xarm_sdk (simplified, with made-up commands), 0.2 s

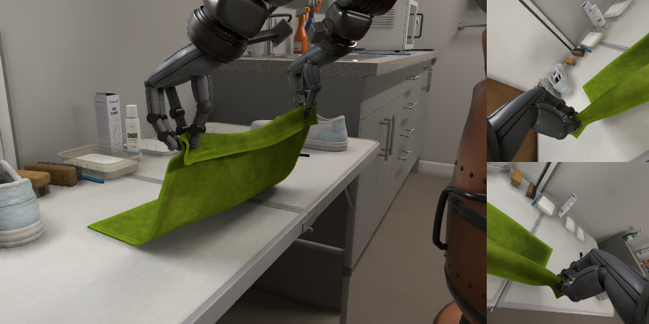R 343 -281 162, 2 1 -100, 32 -95 0, 0, tips 13 26 104, 18 38 104, 5 37 105, -11 38 102. L 574 -104 163, 1 0 -100, -77 63 -1, 0, tips 13 -26 104, 18 -38 104, 3 -38 105, -10 -38 103. Camera 640 385 275, -27 -92 -28, -96 28 0
right.set_servo_cartesian([343.1, -280.8, 161.8, 179.9, -1.3, 18.7])
right.set_gripper_position(0)
right.move_thumb(13.1, 26.1, 103.9)
right.move_index(18.5, 37.6, 104.0)
right.move_middle(4.8, 37.3, 105.1)
right.move_ring(-10.5, 38.1, 101.7)
left.set_servo_cartesian([574.1, -104.2, 162.9, -179.5, 0.2, -129.4])
left.set_gripper_position(0)
left.move_thumb(13.1, -25.8, 104.1)
left.move_index(18.3, -38.0, 104.1)
left.move_middle(3.4, -37.6, 105.1)
left.move_ring(-10.5, -38.2, 102.6)

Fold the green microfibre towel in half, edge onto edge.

right.set_servo_cartesian([343.2, -281.4, 160.9, 179.8, -1.2, 18.7])
right.move_thumb(15.2, 45.9, 96.8)
right.move_index(15.5, 27.0, 98.7)
right.move_middle(4.1, 31.7, 101.9)
right.move_ring(-10.5, 38.0, 101.7)
left.set_servo_cartesian([574.4, -104.4, 161.9, -179.6, 0.1, -129.3])
left.move_thumb(14.9, -46.5, 96.8)
left.move_index(15.4, -26.0, 98.0)
left.move_middle(4.0, -32.2, 101.2)
left.move_ring(-10.5, -38.8, 102.5)
